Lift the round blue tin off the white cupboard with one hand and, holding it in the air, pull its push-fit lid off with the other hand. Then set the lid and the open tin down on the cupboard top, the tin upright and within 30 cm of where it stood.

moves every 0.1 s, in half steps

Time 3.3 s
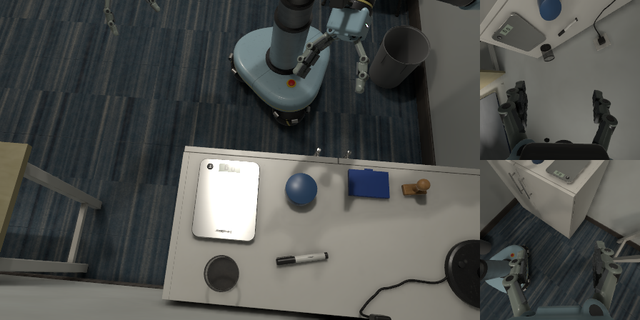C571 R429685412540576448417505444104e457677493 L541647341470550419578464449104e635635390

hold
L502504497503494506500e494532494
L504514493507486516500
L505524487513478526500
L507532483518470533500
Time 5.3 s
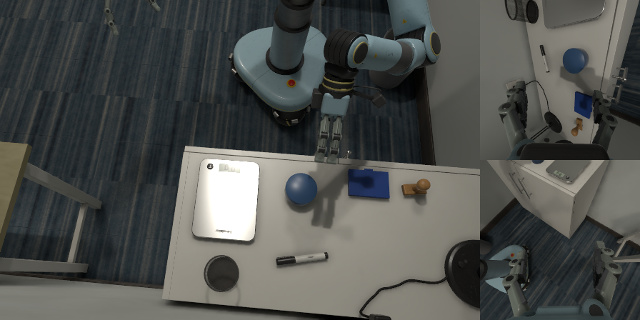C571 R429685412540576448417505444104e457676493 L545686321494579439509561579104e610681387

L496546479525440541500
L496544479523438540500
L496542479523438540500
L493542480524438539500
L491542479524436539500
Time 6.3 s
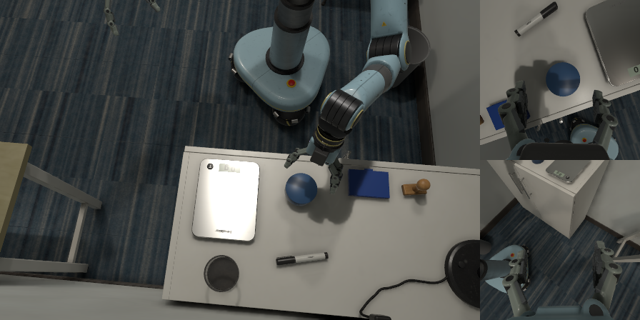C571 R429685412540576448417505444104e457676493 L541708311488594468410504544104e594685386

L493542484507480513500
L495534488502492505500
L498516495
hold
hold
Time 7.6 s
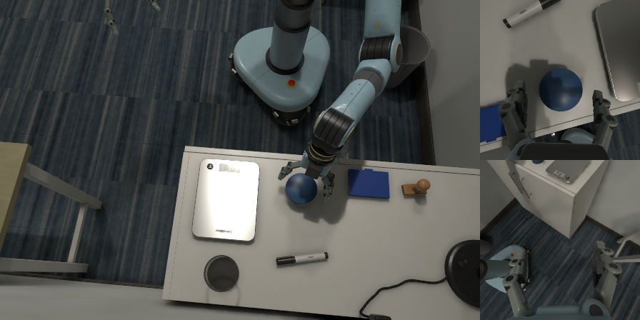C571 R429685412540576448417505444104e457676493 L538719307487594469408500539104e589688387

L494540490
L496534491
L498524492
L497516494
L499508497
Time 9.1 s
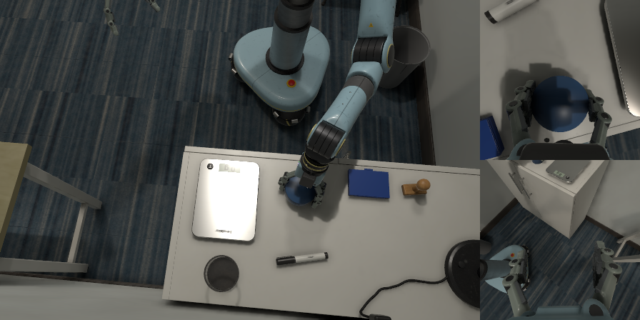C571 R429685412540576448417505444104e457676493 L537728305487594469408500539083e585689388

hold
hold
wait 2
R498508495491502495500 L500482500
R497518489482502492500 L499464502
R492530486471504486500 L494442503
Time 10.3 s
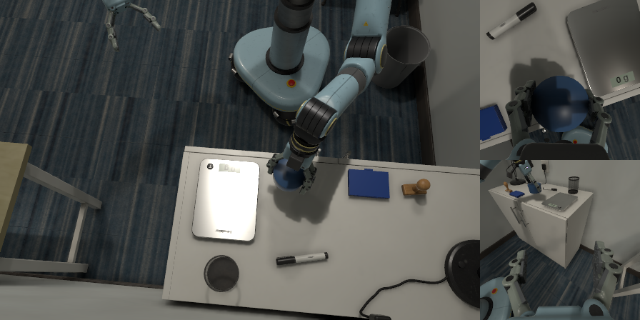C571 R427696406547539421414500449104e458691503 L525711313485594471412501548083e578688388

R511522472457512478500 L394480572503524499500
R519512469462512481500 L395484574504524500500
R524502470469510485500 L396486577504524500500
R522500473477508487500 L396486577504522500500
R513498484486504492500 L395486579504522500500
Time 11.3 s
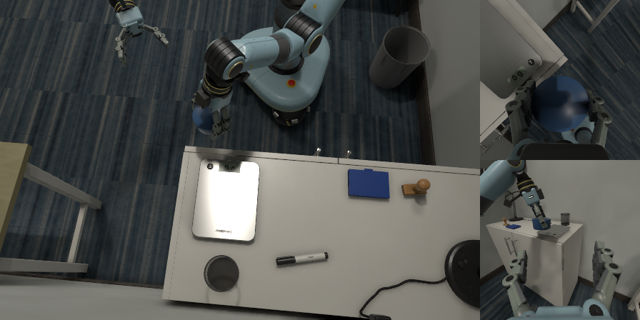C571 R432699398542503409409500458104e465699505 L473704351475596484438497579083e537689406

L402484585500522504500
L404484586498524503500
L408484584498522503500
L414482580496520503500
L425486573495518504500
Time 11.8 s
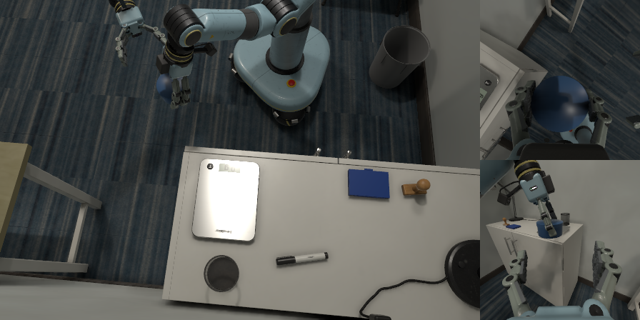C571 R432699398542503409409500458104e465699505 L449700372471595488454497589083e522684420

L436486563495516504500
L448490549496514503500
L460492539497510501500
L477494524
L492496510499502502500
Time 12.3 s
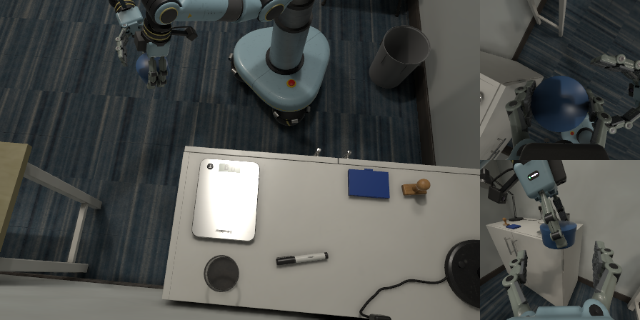C571 R432699398542503409409500458104e465699505 L436698384468594488464500593083e515679428

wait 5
R502498501
hold
hold
R502498501
hold
hold
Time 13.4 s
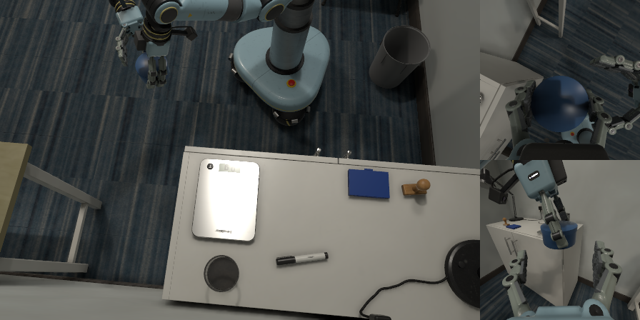C571 R432699398542503409409500458104e465699505 L436698384468594488464500593083e515680428

R511500481
R522502460
R531502444
R530502441502500501500
R527502447
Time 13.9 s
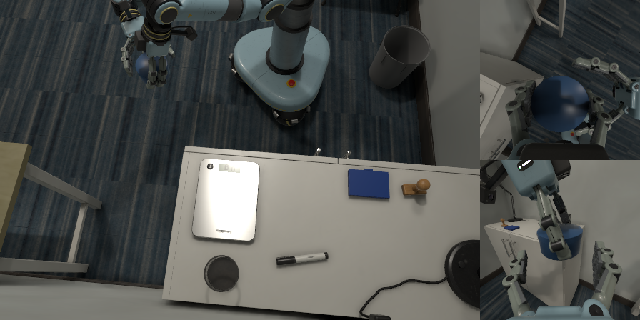C571 R437700388543503410410500457104e467694499 L436698384468594488464500593083e515680428

R523500451
R520500461
R516500468
R511500476
R507498483
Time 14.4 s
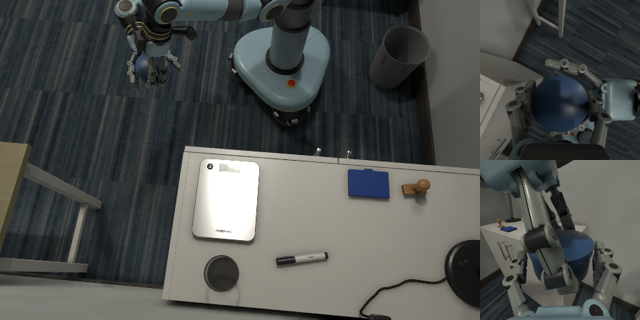C571 R442700378542504410409500457104e467686492 L436698384468594488464500593083e515680428

R505500491
hold
hold
R499498502500500500460
R499498502500500500460
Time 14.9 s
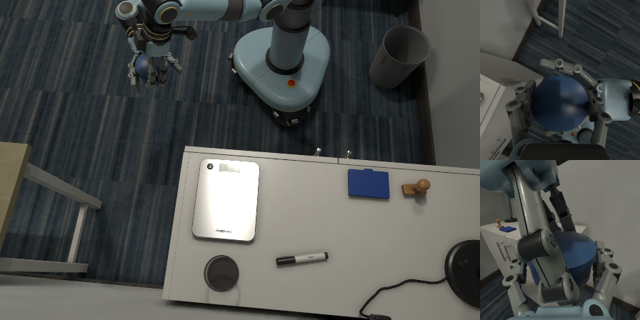C571 R443700377542504410409500458104e466685491 L436698384468594488464500593083e515680428

R499498502500500500460
R502500501500500500460
R502500501500500500460
R502500501500500500490
R502498501500500500490
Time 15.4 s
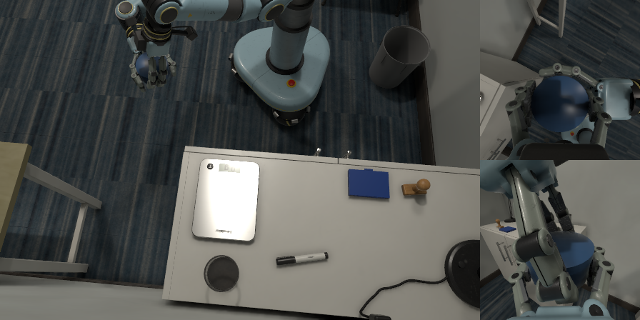C571 R442700377542504409409500458080e466685491 L436698384468594488464499593083e515680428

R503498502500500500490
hold
hold
hold
R502500501
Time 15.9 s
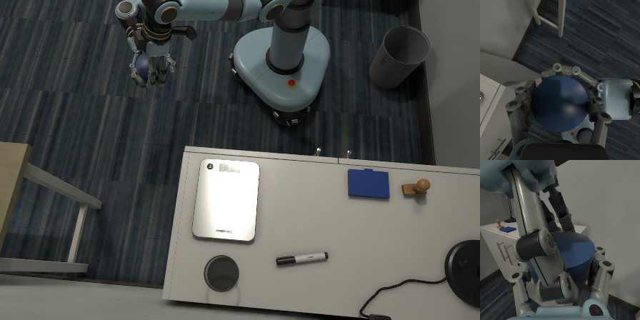C571 R442700377542504409409500458078e466685491 L436698384468594488464499593083e515680428

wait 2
L502492501
L503486502
L503480504
L501474503
L501470503
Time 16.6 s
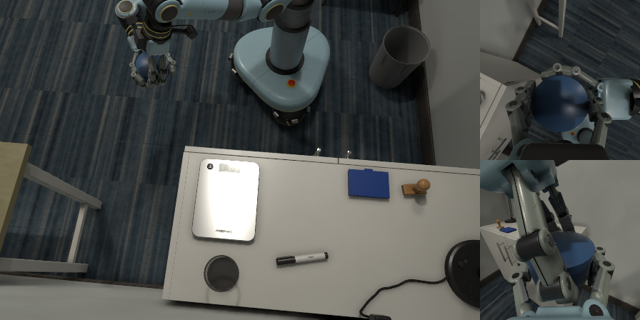C571 R443698377542504409409500458078e467686491 L437697384468594488464500593083e515679428

L501468503
L501470503
hold
hold
hold
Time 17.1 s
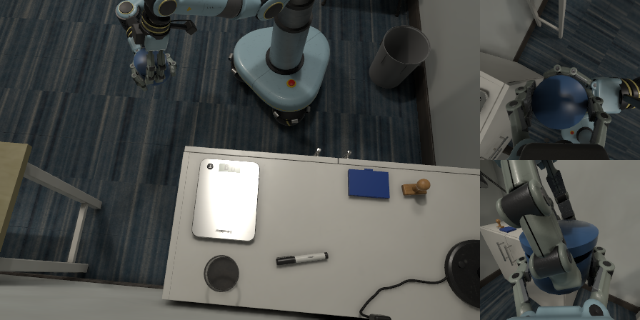C571 R443700377542504409409500458078e467686491 L437692384468594488464500593082e514677427

hold
hold
hold
L502500501
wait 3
L501508503
L501518503
L499520502
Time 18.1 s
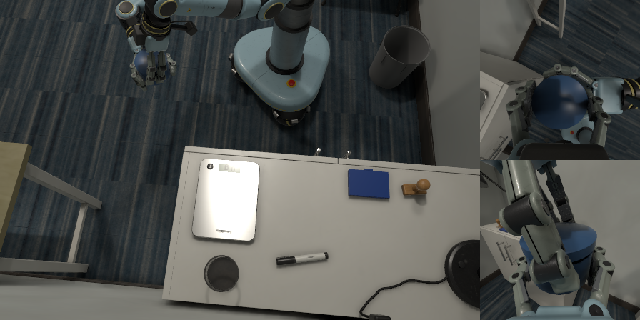C571 R443700377542504409409500458078e467686491 L437694384468594488464500593082e515678427

L499516502500500500510
L502508501500500500503
L502502501
L503490502
L505480503
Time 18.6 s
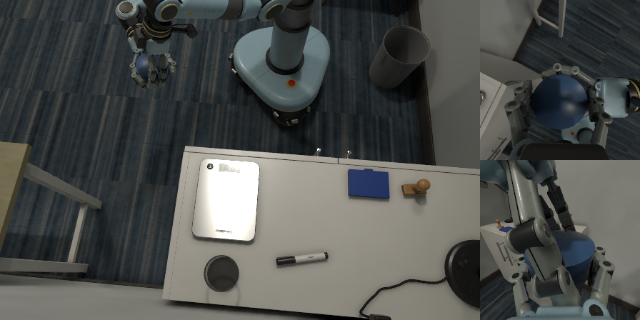C571 R443700377542504409409500458078e467686491 L437696384468594488464500593089e515679428

L507474504
L506474506
L505482503
hold
hold
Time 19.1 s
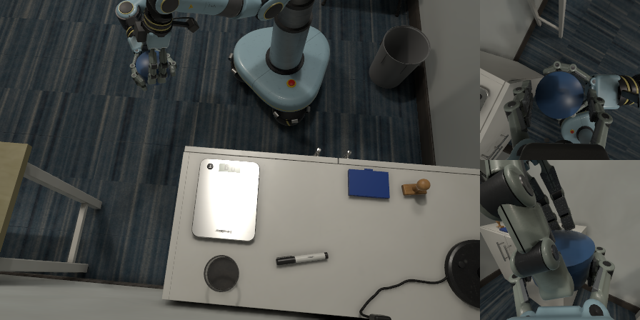C571 R443700377542504409409500458078e467685491 L438692385468594488464500593090e515678428

L500500500500500500460
L500500500500500500460
L502500501500500500460
L502498501500500500460
L501498503500500500490
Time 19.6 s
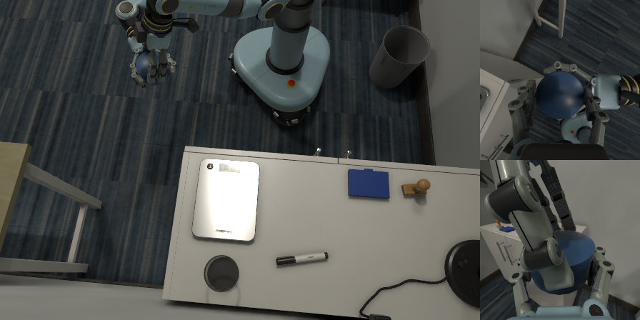C571 R443700377542504409409500458078e467686491 L438692385468594488464500593080e515678427

L499498502500500500490
L501500503500500500490
hold
L502498501
hold
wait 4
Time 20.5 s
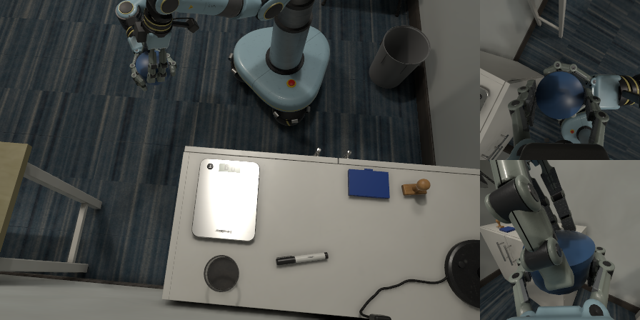C571 R443700377542504409409500458078e467686491 L438692385468594488464500593079e515678428

L502482501
L503466499
L510450485498498503500
L522448464498494508500
L539452437496492511500
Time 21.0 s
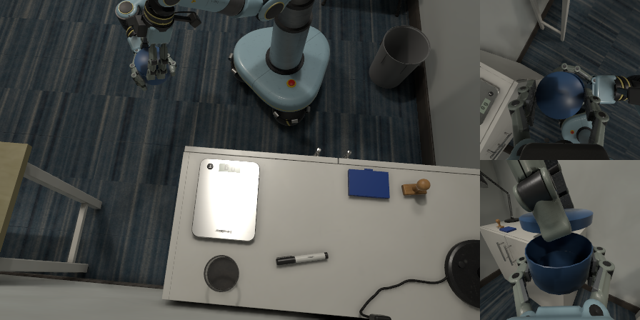C571 R443700377542504409409500458078e467685491 L441682380465593486462500592079e515675424

L556462416494490515500
L574476404491488516500
L586486399490488515500
L594494401490488510500
L600504407492490507500
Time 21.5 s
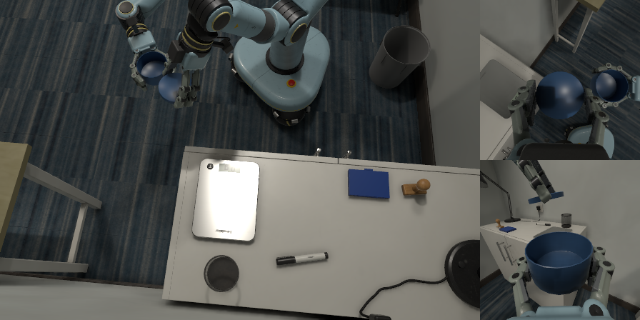C571 R443700377542504409409500458078e467686491 L458678358457587476454501589079e528681409

L605516414495492504500
L609528419498494499500
L608540425506494494500
L607548431510494490500
L608558437513492489500
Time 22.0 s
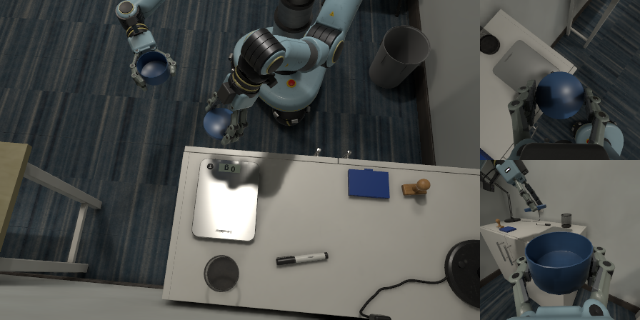C571 R443700377542504409409500458078e467685491 L487687336461589476448501586079e552686394

L608562441516490488500
L608568446518488487500
L605566446517488489500
L603564450514486492500
L601558451508486493500
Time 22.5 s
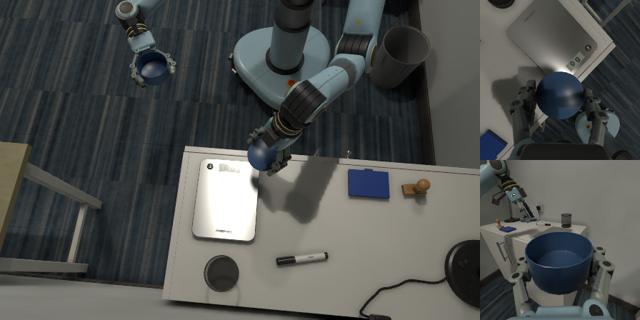C571 R443700377542504409409500458078e467685491 L514704323471594485439494579079e573686387

L594550454503486495500
L586546456498488495500
L573544463493492496500
L559548468490494497500
L537552479490496497500
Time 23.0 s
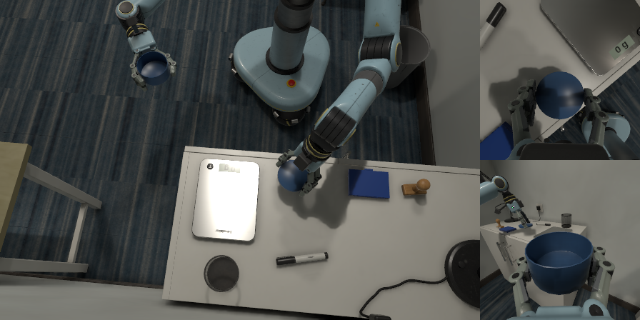C571 R443700377542504409409500458078e467685491 L533717313475595480433498575079e589686386

L517554491
L503548499
L500542500
L500530500
L502522501
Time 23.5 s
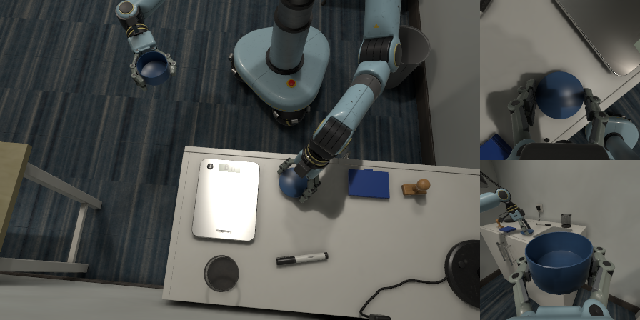C571 R443700377542504409409500458078e467685491 L534728312476595479433500574079e590690389

L502510501
hold
hold
L500500500500500500500
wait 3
L500498500500500500500
hold
hold
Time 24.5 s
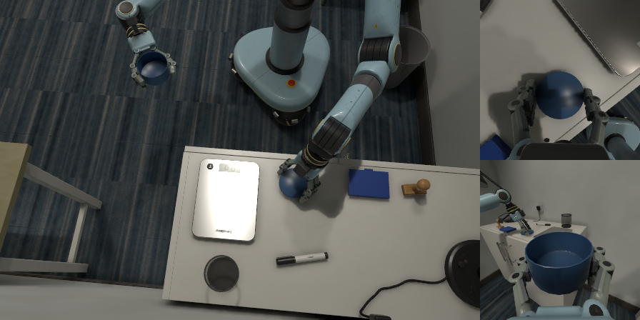C571 R443700377542504409409500458078e467685491 L534728312476595478433501574079e590690389

hold
L501498503500500500518
hold
L500500500
hold
L500498500
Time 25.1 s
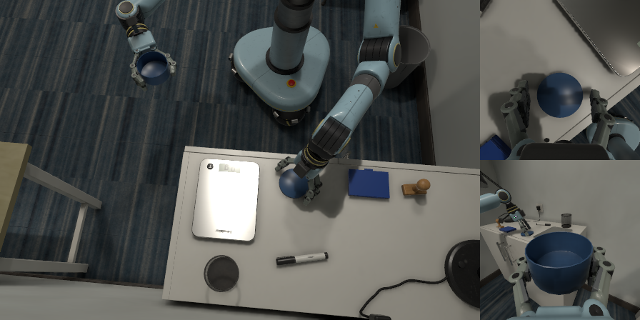C571 R443700377542504409409500458078e467685491 L534728312476595478433501574098e590690389

L501488503502500501500
L501474503
L495456504502500501500
L487444511502500501500
L465440522504504500500
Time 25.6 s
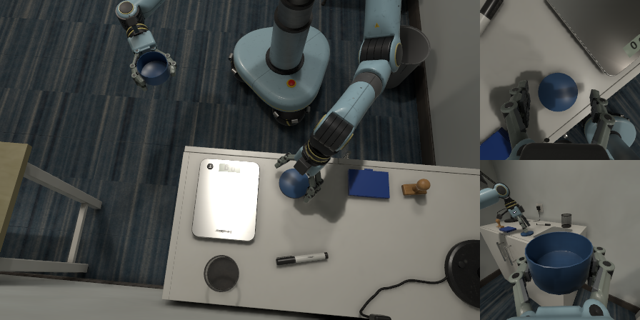C571 R443700377542504409409500458078e467685491 L532721313476595479433499574098e590688388

L437444536509508500500
L411450549508510502500
L400452557505512503500
L396448559502514505500
L395446561500514509496
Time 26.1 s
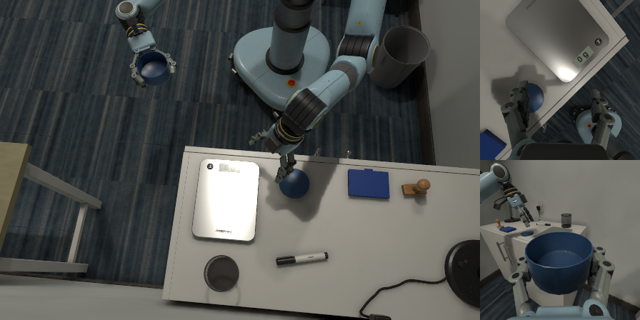C571 R443700377542504409409500458078e467685491 L512708324472595485440495580098e573688388

L395444561497514510500
L398444560494512510500
L397444562493512512500
L399446563495512513500
L398448565495510513500
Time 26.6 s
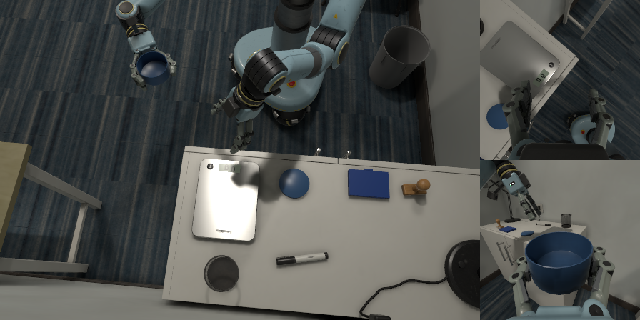C571 R443700377542504409409500458078e467685491 L486694340462591485449493586094e553687394

L398450565496508511500
L398456569498508508500
L398460572498508503500
L402468578499508502500
L403472584501508498500
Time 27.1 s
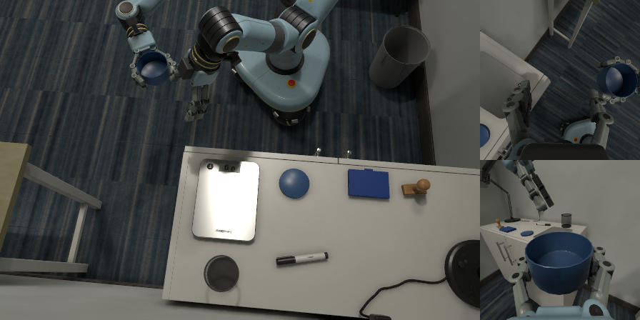C571 R443700377542504409409500458078e467685491 L460683357456589486456492589094e532682406

L411478586501508494500
L417482587500508488500
L430490585499508486500
L443494578499508486500
L461504563500508488500
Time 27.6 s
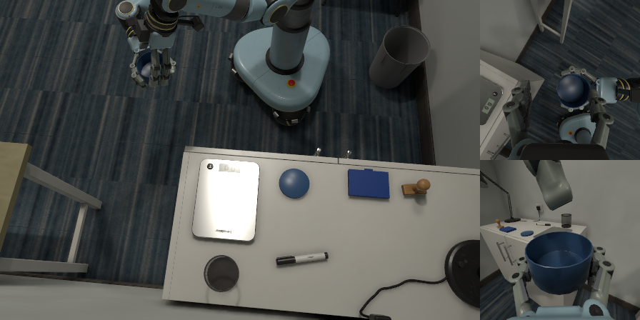C571 R443700377542504409409500458078e467685491 L440680378464593489462496592094e515672420

L475516545499506493500
L488518525500502496500
L496512511
L499502502500500500500
hold
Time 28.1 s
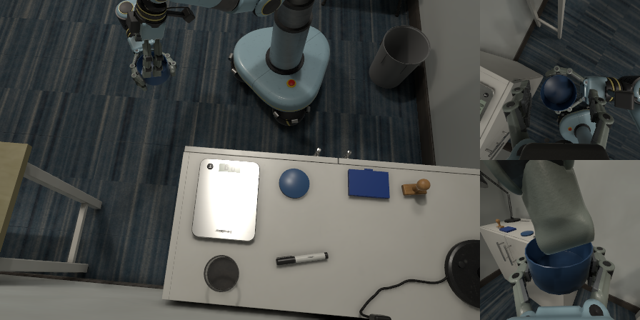C571 R443700377542504409409500458078e467685491 L437683384468594489464498593094e512671425

hold
L504512497497500501500
L506528497
L505536498497502501500
L504534500
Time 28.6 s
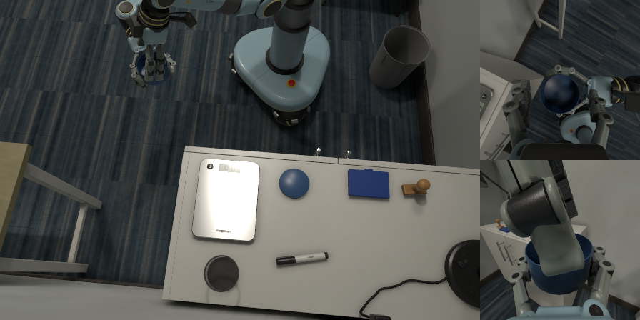C571 R443700377542504409409500458078e467685491 L437686384467594488464499593094e514675426

L503528499
L502524501
L502518501
L502514501
hold
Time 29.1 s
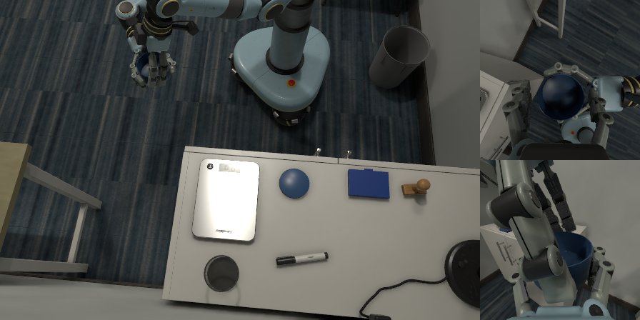C571 R443700377542504409409500458078e467685491 L438693384467594488465499594094e515679427

hold
hold
L502498501500500500460
L502498501500500500460
L500500500500500500460
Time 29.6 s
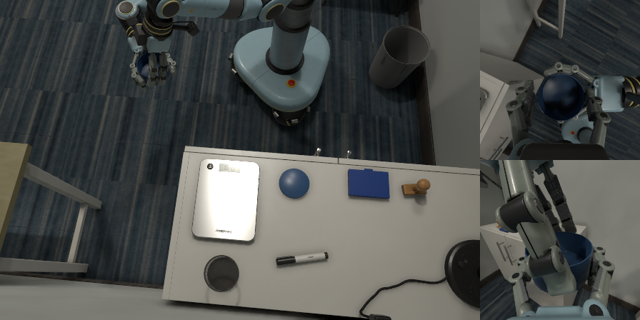C571 R443700377542504409409500458078e467685491 L438693384467594488465499594080e515679427

L499500502500500500460
L501500498498498499490
L501500498498498499490
L501500498498500499490
hold
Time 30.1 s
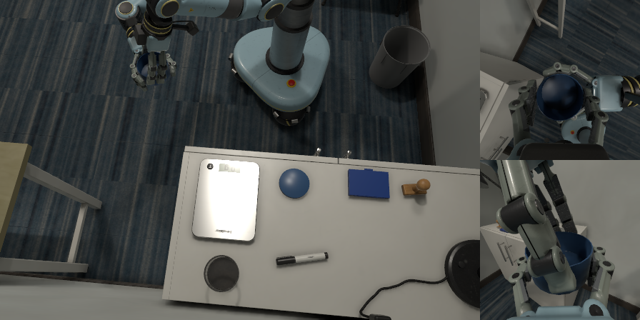C571 R443700377542504410409500458078e466685491 L438693384467594488465499594078e515679427

L501500498
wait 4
R502498501500500500500
hold
hold
hold
R500498500500500500517
hold
hold
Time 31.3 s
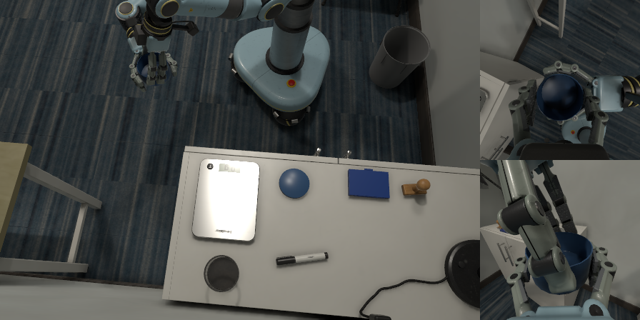C571 R443700377543504410409501457091e466685491 L438693384468594488465500594078e515678427

R501500503
R498500508 L502492501
R491498520 L502480501
R483496534 L506470494502498501500
R479496550499500502500 L517470477502494501500
